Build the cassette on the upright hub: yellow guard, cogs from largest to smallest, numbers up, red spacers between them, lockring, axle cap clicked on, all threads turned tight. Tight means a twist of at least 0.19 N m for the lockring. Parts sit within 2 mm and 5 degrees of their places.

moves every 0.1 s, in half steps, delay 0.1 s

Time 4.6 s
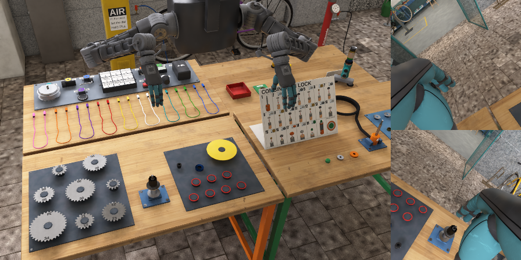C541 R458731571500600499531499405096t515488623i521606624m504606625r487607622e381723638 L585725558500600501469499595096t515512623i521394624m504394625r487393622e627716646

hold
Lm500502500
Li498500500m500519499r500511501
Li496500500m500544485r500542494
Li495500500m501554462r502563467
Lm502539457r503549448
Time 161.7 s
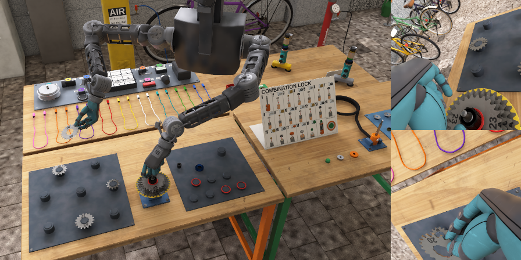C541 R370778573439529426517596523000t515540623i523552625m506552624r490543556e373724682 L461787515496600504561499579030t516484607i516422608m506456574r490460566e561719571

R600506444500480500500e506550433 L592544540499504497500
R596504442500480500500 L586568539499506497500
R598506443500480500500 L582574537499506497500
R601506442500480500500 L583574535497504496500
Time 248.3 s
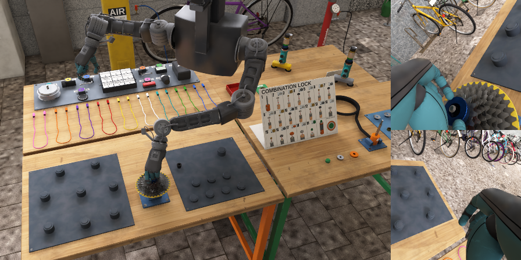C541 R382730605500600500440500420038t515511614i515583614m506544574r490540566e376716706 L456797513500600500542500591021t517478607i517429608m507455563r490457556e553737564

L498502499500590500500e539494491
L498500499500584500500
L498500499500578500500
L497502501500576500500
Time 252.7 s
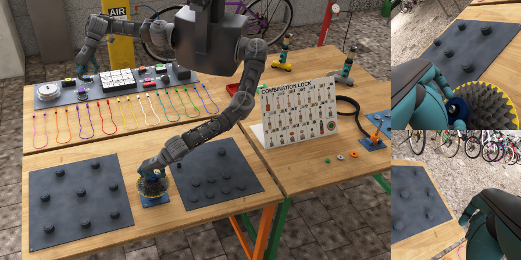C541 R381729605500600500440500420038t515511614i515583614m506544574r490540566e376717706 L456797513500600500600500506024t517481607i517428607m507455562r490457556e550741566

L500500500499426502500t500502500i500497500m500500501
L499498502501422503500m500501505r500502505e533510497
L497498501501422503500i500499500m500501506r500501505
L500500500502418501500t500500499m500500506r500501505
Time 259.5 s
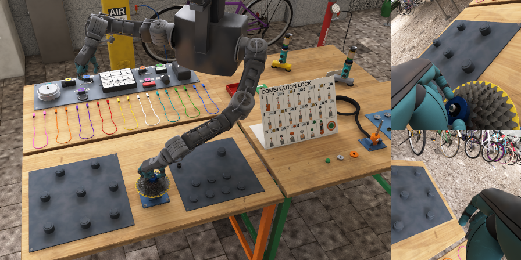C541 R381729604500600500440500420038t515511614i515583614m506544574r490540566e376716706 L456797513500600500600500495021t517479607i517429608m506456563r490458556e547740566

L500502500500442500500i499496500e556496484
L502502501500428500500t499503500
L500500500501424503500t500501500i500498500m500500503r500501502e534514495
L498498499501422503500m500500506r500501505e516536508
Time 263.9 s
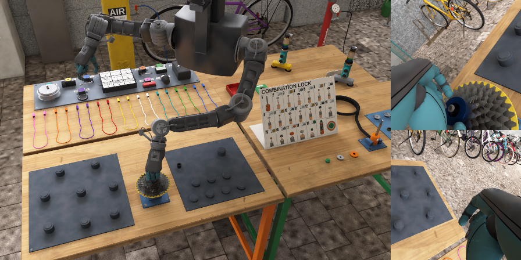C541 R381729605500600500440500420038t515511614i515583614m506544574r490540566e376716706 L456797513499600500497500600026t517482606i517425607m506457574r490460566e542745570

L501502503501414498500t500497500i500502500e399462537
L502500501501426498500t500495499i500503499m500500497r500500497
L503500499500450500500t501493498i501506496e429464535
L502500501500478500500m500500497r500500497
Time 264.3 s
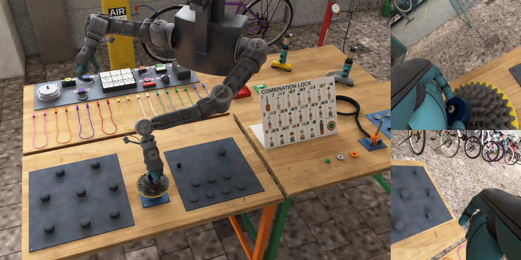C541 R381729605500600500440500420038t515511614i515583614m506544574r490540566e376716706 L456797513500600500448500586021t516478606i517429607m506457572r490460564e523738578

Lt502492498i501507498m500500497r500500497
Lt502494499i501504500m500500497
Lt502493498i501505499m500500497r500499497
Lt502492498i501506499m500500497r500499497
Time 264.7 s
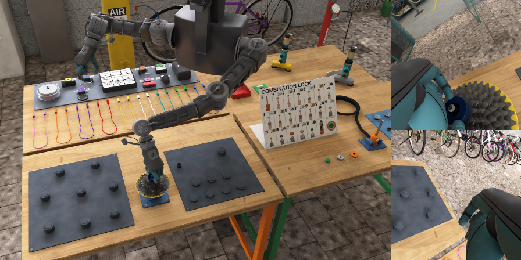C541 R381729605500600500440500420038t515511614i515583614m506544574r490540566e376716706 L456797513500600500447500585021t516479607i517429607m506456568r490460560e522737579

L501500498500502500500t502491497i501507498m500500497
L500500496500526500500t502490497i501508498m500500497r500499497
L499500497500554500500m500500497
L499500497500574500500m500499498r500499498
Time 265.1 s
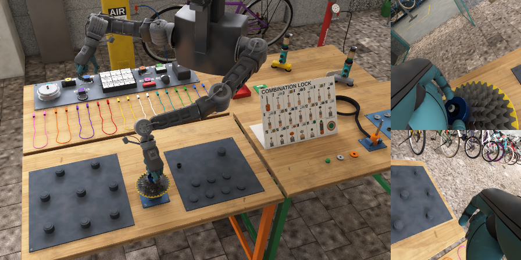C541 R381730605500600500440500420038t515511614i515583614m506544574r490540566e376716707 L456797513500600500463500593021t517479607i517430607m506456564r490458557e530739574

L499500497500586500500t501489496i501508497r500499499
L499500497500596500500e598502459
L499500497500602500500
L498500499500602500500
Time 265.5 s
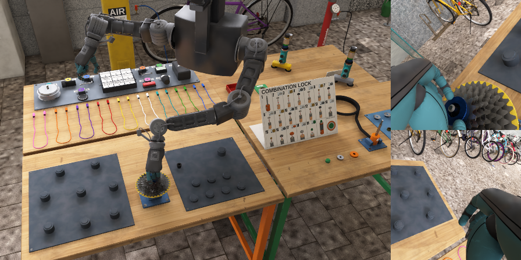C541 R382730605500600500440500420038t515511614i515583614m506544574r490540566e376716706 L456797513500600500527500596021t517479607i517430607m506455563r490457556e549740566

L498500499500596500500
L498500499499590502500e541490490
L498500499499584502500
L498500499500580500500
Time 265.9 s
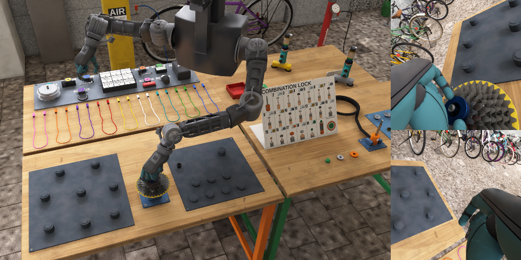C541 R382729605500600500440500420038t515511614i515583614m506544574r490540566e376716706 L456797513500600500579500561021t518479607i517429607m506455563r490457556e558739564

L497500501500578500500
L497500501500576500500
L499500502500576500500
L499502502500564500500t500494498i501505499
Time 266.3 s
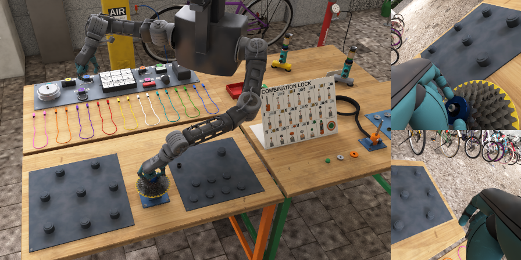C541 R381729605500600500440500420038t515511614i515583614m506544574r490540566e376716706 L456797513500600500599500511021t518478607i517429607m506455563r490457556e552741565

L499502502499538502500t500499500i500501500
L499500502500504500500t500502500i500498500
L500502500500466500500t499504500i499496500
L500500500500438500500t499504500e559492483
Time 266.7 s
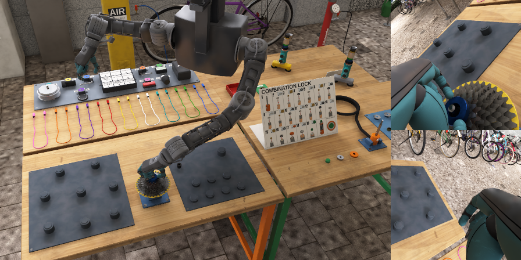C541 R381729605500600500440500420038t515511614i515583614m506544574r490540566e376716706 L455797513500600500600500505024t518481607i517427607m506455563r490457556e550741566

L502500501500426500500i500498500e554498488
L500498500500424500500i500499500m500501504r500502504e530518500
L498500499501422503500t500499500m500501507r500503506e510534507
L498500499499418502500m500501507r500502508
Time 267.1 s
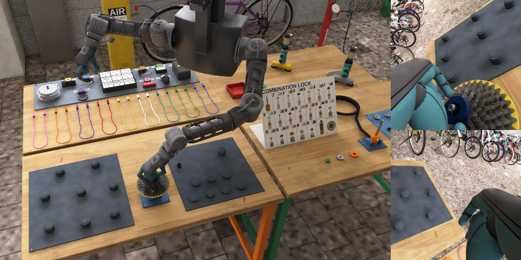C541 R381729605500600500440500420038t515511614i515583614m506544574r490540566e376716706 L456797513500600500583500555027t517483607i516425607m506457567r490459559e557744565

L501500498500414500500m500500506
L499498497500408500500t499500499m500500504r500500504
L500500500499402502500
L499500502500400500500
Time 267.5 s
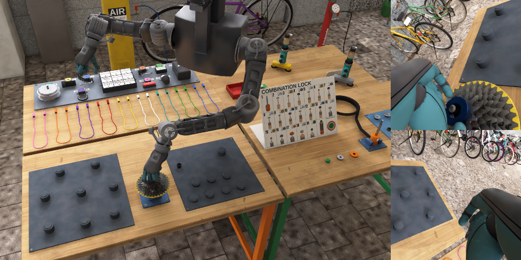C541 R381729605500600500440500420038t515511614i515583614m506544574r490540566e376716706 L456797513500600500533500594026t516482606i516425607m506457573r490460565e550745567

L502502501500398500500i500501500m500500501e408488528
L500500500500404500500t501489500i501511500
L502500501501414498500t500498500i500502500e403460537
L502502501501426498500t500502500i500504500
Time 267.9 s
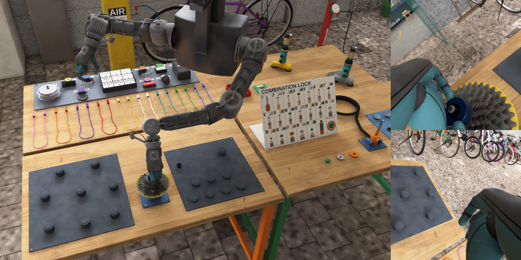C541 R381729605500600500440500420038t515511614i515583614m506544574r490540566e376716706 L456797513499600500467500594021t516479607i517429608m506457574r490460566e532741574

L503500499501450498500t501500500i501504499e426466538
L502502501500482500500t501497500i501505499m500500498r500499498
L500500500500522500500t501496499m500500497r500500497
L500502500498554499500t501496498i501506498m500500497
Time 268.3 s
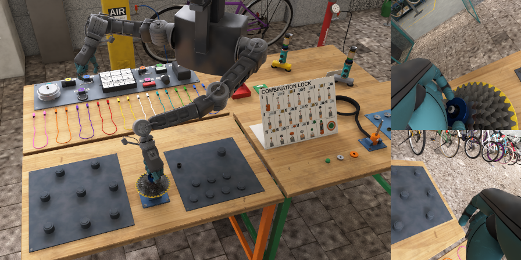C541 R381729605500600500440500420038t515511614i515583614m506544574r490540566e376716706 L456797513500600500452500588022t517480607i517430608m506457572r490459564e525738577

L500500500498572499500t500495499i501507498m500500497r500500497
L501500498500586500500m500500497r500500497e598506452
L499500497501596498500t499494498i501508497m500500497
L500502500501602498500t499493498i501509497m500500497r500499498
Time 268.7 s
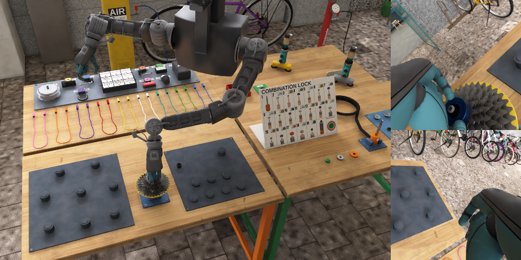C541 R381729605500600500440500420038t515511614i515583614m506544574r490540566e376716706 L456797513500600500509500600021t517480607i517430608m506457569r490460560e545740567

L500502500500602500500m500500497r500499498
L500502500499598502500t499492497i502510496r500499498
L500502500499592502500t499491497i502511496m500499498r500499498
L500502500500586500500
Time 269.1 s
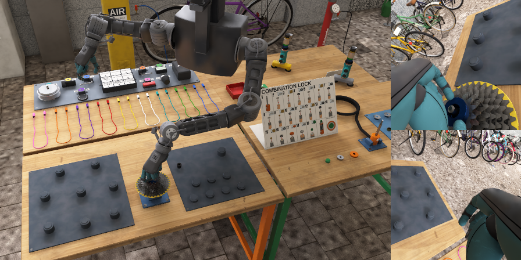C541 R381729605500600500440500420038t515511614i515583614m506544574r490540566e376716706 L456797513500600500571500571021t517479607i517430608m506456565r490458558e557741564

L501502498500580500500
L501502498500576500500i502512495m500499498r500499499
L503502499500576500500
L502504501500578500500e447494511
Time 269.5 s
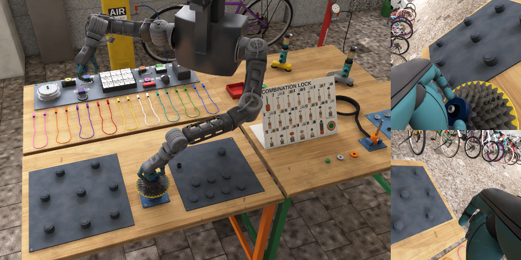C541 R381729605500600500440500420038t515511614i515583614m506544574r490540566e376716706 L456797514500600500597500523022t517479607i517430608m506455563r490457557e554742565

L502504501500562500500t499495499i501506498
L502502501500534500500t500501500i500501500m500500501
L501502498500496500500t500502500i500498500
L501502498500458500500t498504500i499496500
